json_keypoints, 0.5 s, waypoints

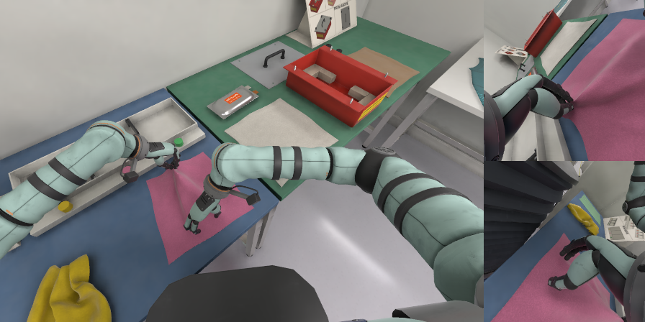R 307 59 36, 0 0 -100, -50 86 0, 46, tips 12 10 104, 20 68 105, 6 69 105. L 480 157 52, 1 -2 -100, -55 84 -2, 0, tips 14 -36 103, 20 -46 105, 5 -44 104. Base. Camera 114 -7 577, 57 -7 -82, -11 -99 1
{"right": {"points": [307.0, 58.3, 155.9, 323.1, 30.2, 35.8, 290.0, 87.1, 36.0], "thumb": [12.3, 10.0, 104.3], "index": [20.1, 67.9, 105.2], "middle": [5.6, 68.8, 105.2]}, "left": {"points": [479.0, 158.6, 171.7, 474.7, 165.0, 51.5, 485.6, 148.2, 51.9], "thumb": [13.9, -35.5, 102.8], "index": [19.6, -45.8, 105.1], "middle": [5.3, -43.8, 104.2]}, "base": [0.0, 0.0, 0.000]}

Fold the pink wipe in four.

{"right": {"points": [306.9, 58.3, 139.9, 323.1, 30.2, 19.8, 290.0, 87.1, 20.0], "thumb": [12.5, 9.6, 104.2], "index": [20.7, 68.1, 105.7], "middle": [5.8, 68.4, 105.9]}, "left": {"points": [477.9, 159.4, 172.3, 474.1, 165.4, 52.1, 485.0, 148.6, 52.6], "thumb": [14.5, -47.2, 97.6], "index": [17.8, -38.0, 101.6], "middle": [4.5, -39.1, 100.5]}, "base": [0.0, -0.1, 0.000]}
